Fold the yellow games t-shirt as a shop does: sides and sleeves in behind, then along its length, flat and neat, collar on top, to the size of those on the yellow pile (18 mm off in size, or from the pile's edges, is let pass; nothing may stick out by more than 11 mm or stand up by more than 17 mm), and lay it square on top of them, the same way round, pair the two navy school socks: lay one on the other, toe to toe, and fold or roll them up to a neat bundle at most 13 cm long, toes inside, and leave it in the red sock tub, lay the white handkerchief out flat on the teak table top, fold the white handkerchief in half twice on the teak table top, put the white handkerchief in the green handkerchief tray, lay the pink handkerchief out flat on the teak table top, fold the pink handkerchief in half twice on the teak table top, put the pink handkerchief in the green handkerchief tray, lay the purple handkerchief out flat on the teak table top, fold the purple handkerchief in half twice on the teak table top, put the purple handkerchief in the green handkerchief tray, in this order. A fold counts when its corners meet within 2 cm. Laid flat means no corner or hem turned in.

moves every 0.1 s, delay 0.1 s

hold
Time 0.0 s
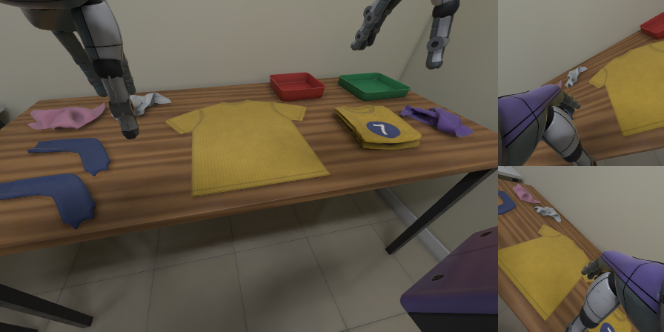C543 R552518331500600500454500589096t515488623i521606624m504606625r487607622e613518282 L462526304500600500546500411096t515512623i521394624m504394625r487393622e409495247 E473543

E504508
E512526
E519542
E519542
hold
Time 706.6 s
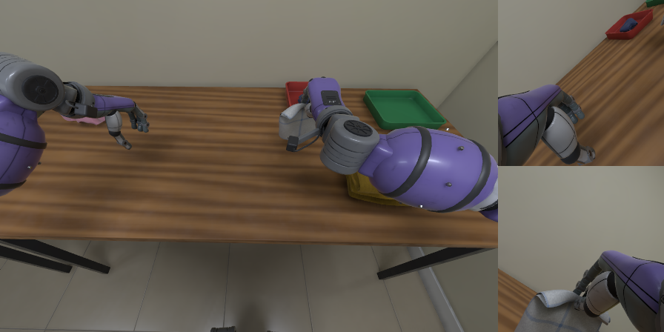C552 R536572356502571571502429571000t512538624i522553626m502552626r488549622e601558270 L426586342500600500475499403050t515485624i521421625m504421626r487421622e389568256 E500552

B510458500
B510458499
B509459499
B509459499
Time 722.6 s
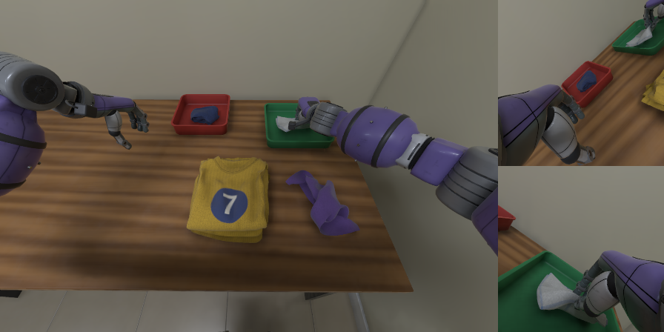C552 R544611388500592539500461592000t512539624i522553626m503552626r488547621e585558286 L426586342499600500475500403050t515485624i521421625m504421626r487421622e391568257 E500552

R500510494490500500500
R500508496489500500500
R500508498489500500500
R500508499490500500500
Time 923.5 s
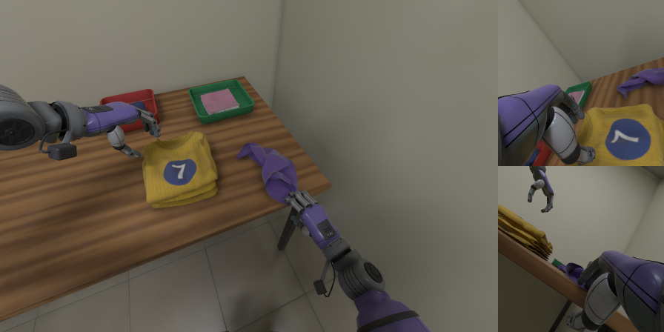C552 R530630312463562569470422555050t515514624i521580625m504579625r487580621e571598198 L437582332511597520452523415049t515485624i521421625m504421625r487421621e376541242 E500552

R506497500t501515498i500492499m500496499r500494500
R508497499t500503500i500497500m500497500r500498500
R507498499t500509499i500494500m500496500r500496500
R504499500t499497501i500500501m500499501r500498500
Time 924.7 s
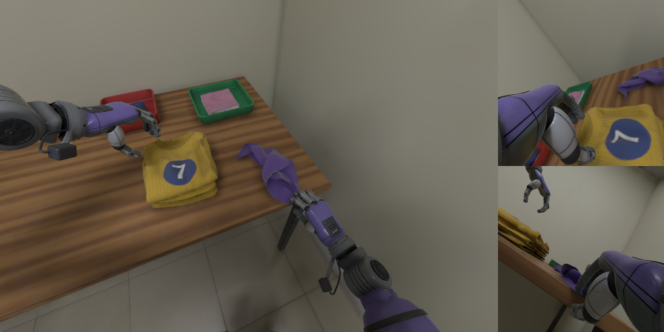C552 R532627313463562569470421554022t515529624i521565625m504567625r487564621e574597198 L437582332511597520452523415049t515485624i521421625m504421625r487421621e376541242 E500552

R499498502t500504500i500496500m500495500r500495500
R499497502t500504500i500496500m500495500r500495500
R499497501t500504500i500496500m500495500r500495500
R499498501t500504500i500496500m500495500r500495500
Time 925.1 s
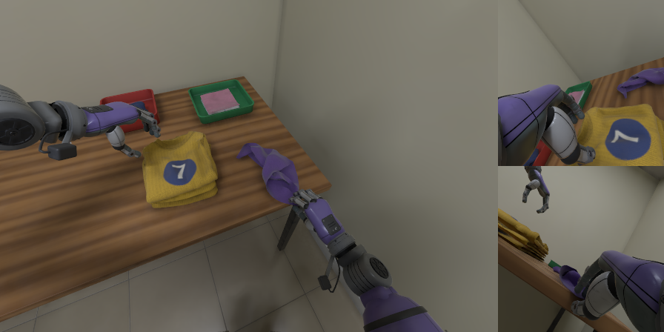C552 R532626313463562569470421554012t515533624i521560625m504561625r487558622e574597199 L437582332511597520452523415049t515485624i521421625m504421625r487421621e376541242 E500552

R499498501t500504500i500496500m500495500r500495500
Rt500505500i500496500m500495500r500495500
Rt500505500i500496500m500495500r500495500
Rt500505500i500495500m500494500r500495500
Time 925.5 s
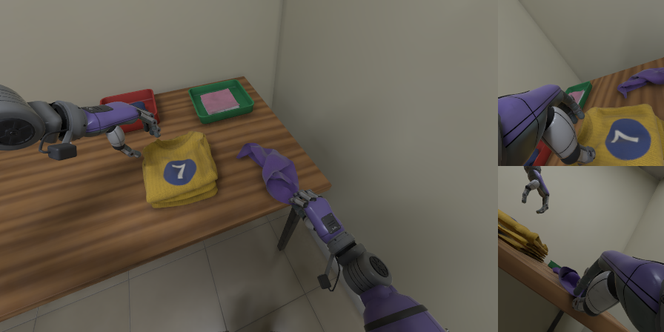C552 R532625314463562569470421554002t515538625i521556625m504555626r487552622e575597199 L437582332511597520452523415049t515485624i521421625m504421625r487421621e376541242 E500552

Rt500506500i500494500m500493499r500495500
Rt500507499i500493499m500492498
Rt500508499i499492498m500498498
Rt502519492i498486495m501491496
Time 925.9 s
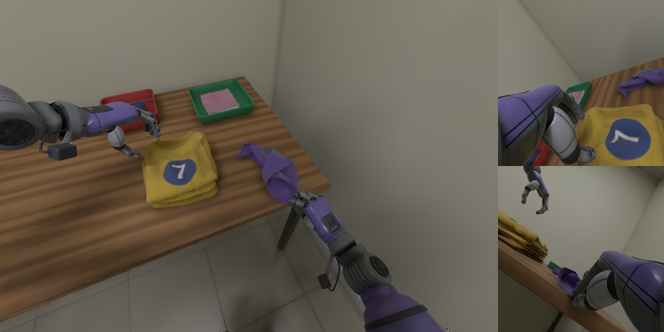C552 R532625314463561570470421554000t515541626i522554627m503553627r487547622e575597199 L437582332511597520452523415049t515485624i521421625m504421625r487421621e376541242 E500552

Rt505534482i497478490m502487493
Rt507548471i496469483m502480490
Rt507544473
hold
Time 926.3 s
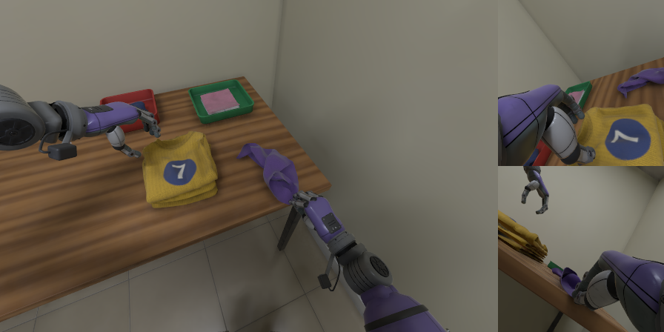C552 R532625314463561570470421554000t514547624i522550626m505553627r487547622e575597199 L437582332511597520452523415049t515485624i521421625m504421625r487421621e376541242 E500552

Rt508543473i496473485
hold
hold
R500503502
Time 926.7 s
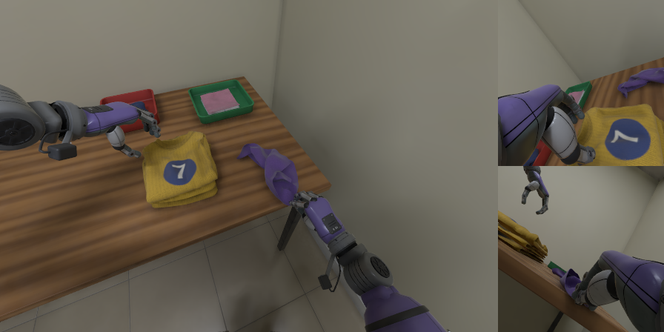C552 R532624314462561569470421554000t512546624i522549625m503553628r487547622e575597199 L437582332511597520452523415049t515485624i521421625m504421625r487421621e376541242 E500552

Rt509544472i496474485
hold
hold
hold
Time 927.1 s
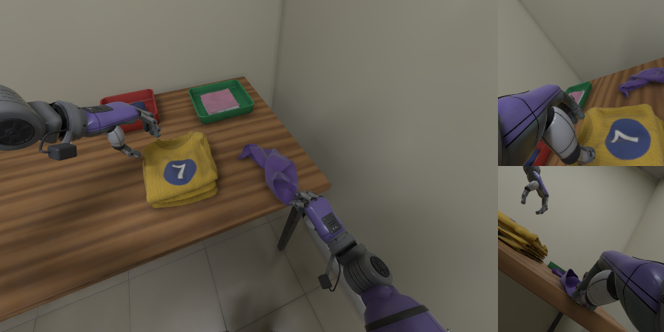C552 R532624314462561569470421554000t512546624i522548625m503554628r487547622e575597199 L437582332511597520452523415049t515485624i521421625m504421625r487421621e376541242 E500552

hold
hold
hold
Rt510543473
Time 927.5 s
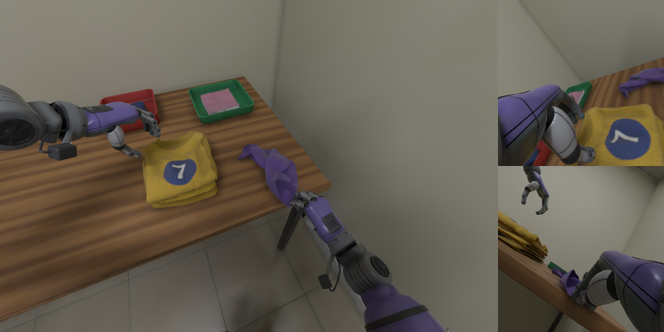C552 R532625314462561569471421554000t511547624i522548625m503555628r487547622e575597199 L437582332511597520452523415049t515485624i521421625m504421625r487421621e376541242 E500552

hold
hold
hold
hold
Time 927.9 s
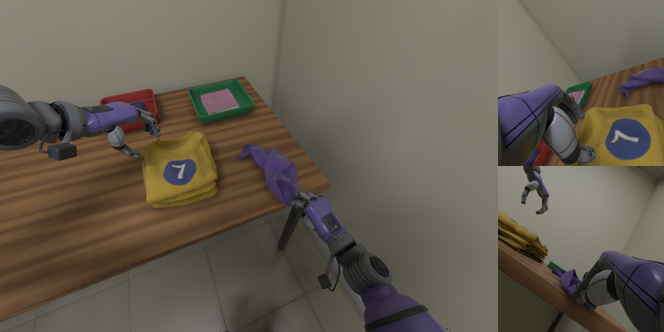C552 R532625314462561569471421554000t511547624i522548625m503555629r487547622e575597199 L437582332511597520452523415049t515485624i521421625m504421625r487421621e376541242 E500552

hold
Rm503478488
hold
hold
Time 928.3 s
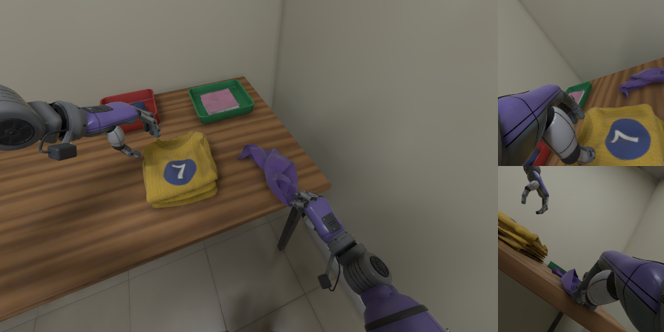C552 R532625314462561569470421554000t511547624i522548625m503555629r487547622e575597199 L437582332511597520452523415049t515485624i521421625m504421625r487421621e376541242 E500552

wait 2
R501499500
R501496499
R501492499
R499489500
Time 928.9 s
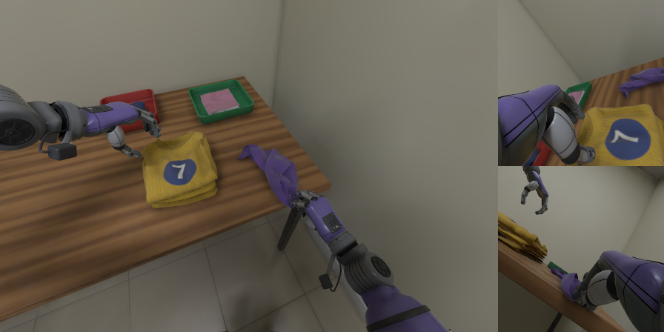C552 R532624313463562569470421554000t509548623i521545624m502555629r487547622e576596199 L437582332511597520452523415049t515485624i521421625m504421625r487421621e376541242 E500552

R498484501500501500500i498484490
R498479501
R497474502500502501500
R496472504500502501500
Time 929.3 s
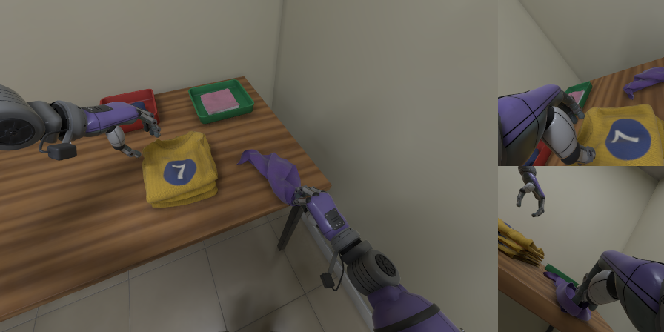C552 R532617314464562569471422555000t507552622i520539621m502557630r487547622e582594199 L437582332511597520452523415049t515485624i521421625m504421625r487421621e376541242 E500552

R494470505500502500500
R493469505500503500500
R493470505500503500500
R492471505500503500500
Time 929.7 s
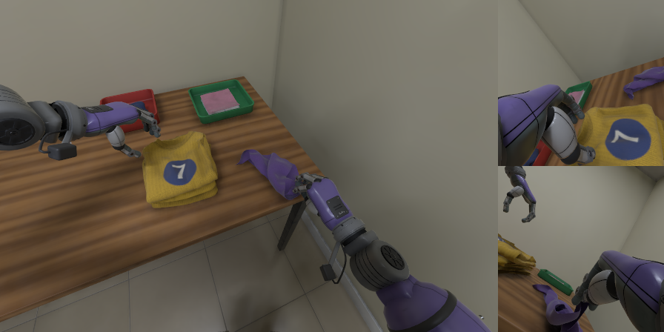C552 R529605316466562571473422556000t507552622i520539621m502557630r487547622e592590205 L437582332511597520452523415049t515485624i521421625m504421625r487421621e376541242 E500552

R492472506500503500500
R492475507500503500500
R492477506501503500500t514537476e507497522
R492479506501503500500e504499521
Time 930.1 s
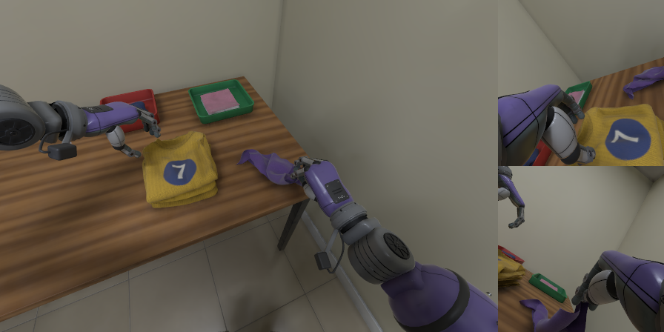C552 R526593318469562572476422557000t507552622i520539621m502557630r487547622e598587215 L437582332511597520452523415049t515485624i521421625m504421625r487421621e376541242 E500552

R492481505500502500500e501501519
R493485504500501500500e499501516
R496492502500501500500
hold
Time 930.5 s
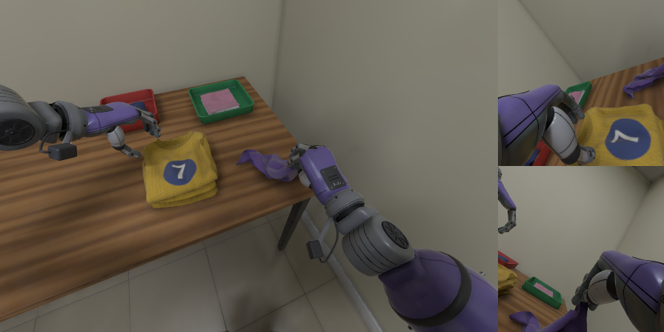C552 R523585320472562573478421558000t507552622i520539621m502557630r487547622e599587223 L437582332511597520452522415049t515485624i521421625m504421625r487421621e376541242 E500552

hold
hold
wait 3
R497495507
R494490514500499500500
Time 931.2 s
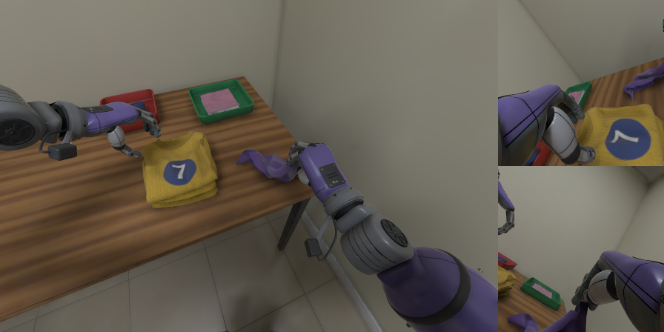C552 R523584321472562573478421558000t507552622i520539621m502557630r487547622e599587224 L437582332511597520452523415049t515485624i521421625m504421625r487421621e376541242 E500552

R492486518500498500500
R491484518500498500500
R491481520500498500500
R490478522500498500500
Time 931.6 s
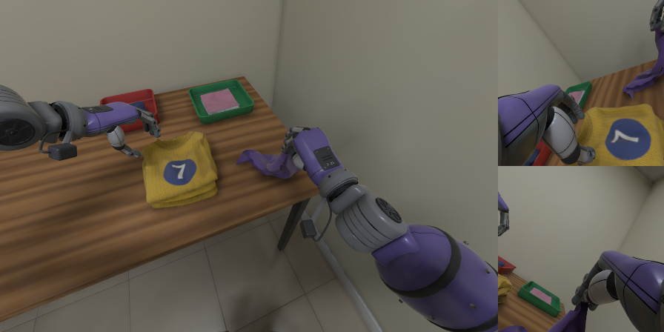C552 R519579327471562573477421557000t507552622i520539621m502557630r487547622e598587235 L437582332511597520452522415049t515485624i521421625m504421625r487421621e376541242 E500552

R489474522500498500500
R489471522500497500500
R490466523500496500500
R491462524500496500500e498477541
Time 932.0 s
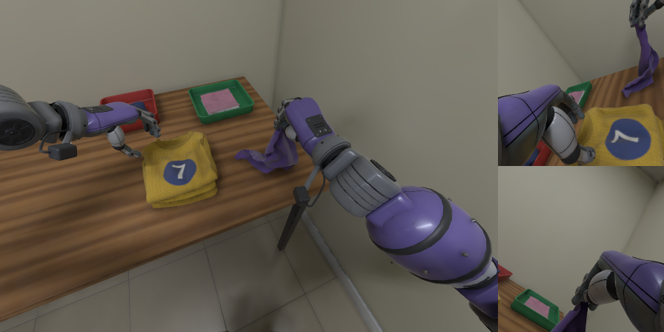C552 R515568337468562572475421557000t507552622i520539621m502557630r487547622e596584250 L437582332511597520452522415049t515485624i521421625m504421625r487421621e376541242 E500552

R491460521500497500500e498475539
R491457519501497501500e497474536
R492458514501496501500e496475531
R494459511501497501500e496477526
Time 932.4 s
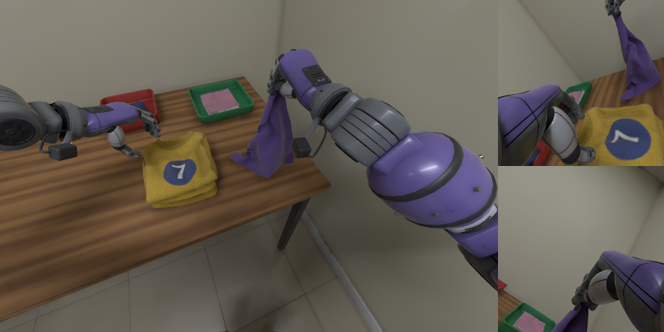C552 R511551346465562570473421555000t507552622i520539621m502557630r487547622e595574267 L437582332511597520452522415049t515485624i521421625m504421625r487421621e376541242 E500552

R494460508501497501500
R495463507502498501500
R496465505502498501500
R497467504502498501500
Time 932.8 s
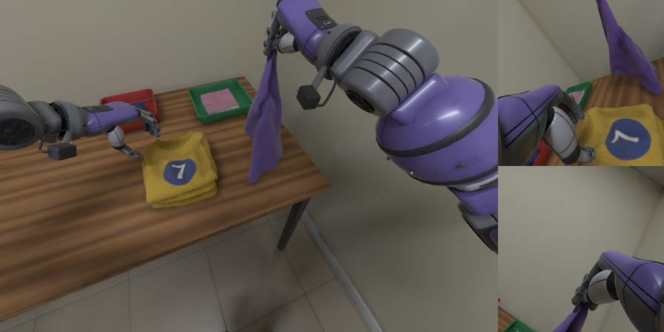C552 R508534350461560570471420553000t507552622i520539621m502557630r487547622e593564277 L437582332511597520452523415049t515485624i521421625m504421625r487421621e376541242 E500552

R498470503
R498473503501499501500
R499476502501499501500
R500481500501499500500
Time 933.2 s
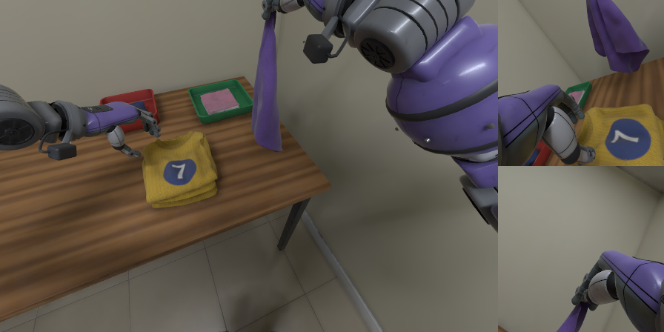C552 R507521352459558570471419551000t507553622i520539621m502557630r487547622e591557283 L437582332511597520452523415049t515485624i521421625m504421625r487421621e376541242 E500552

R500489500501499500500
hold
hold
R500500500
